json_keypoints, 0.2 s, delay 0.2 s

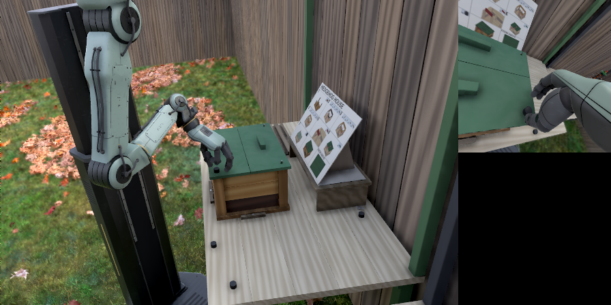R 157 237 231, 0 0 -100, 97 26 0, 49, tips 20 31 148, 30 96 150, 10 102 152, -13 48 80. Base. Camera 944 -544 897, -59 64 -49, 77 63 -9
{"arm": {"points": [157.3, 237.7, 351.3, 123.4, 228.4, 231.5, 190.2, 246.1, 231.1], "thumb": [19.9, 30.8, 148.5], "index": [30.2, 95.6, 150.2], "middle": [10.2, 102.2, 152.4], "ring": [-13.3, 48.4, 79.6]}, "base": [0.0, 0.0, 0.000]}

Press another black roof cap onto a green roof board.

{"arm": {"points": [219.9, 233.1, 367.6, 194.6, 230.6, 247.5, 246.1, 235.0, 247.7], "index": [30.5, 81.1, 150.1], "middle": [8.4, 82.1, 149.6], "ring": [-13.3, 48.5, 80.3]}, "base": [-0.3, 0.0, 0.000]}
